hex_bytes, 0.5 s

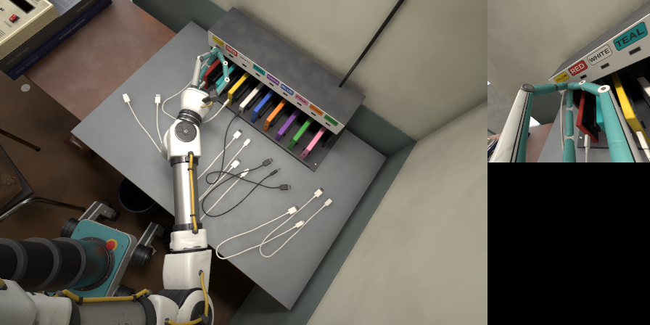R -16 693 536, 29 4 96, 36 92 -15, 0, tips 0 -7 198, 2 0 197, -8 7 199. Base. Camera 841, 8 95 31, 100 -8 0

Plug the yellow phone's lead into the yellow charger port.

7F58207F7816800803FFF800800800800800800800800800800800800
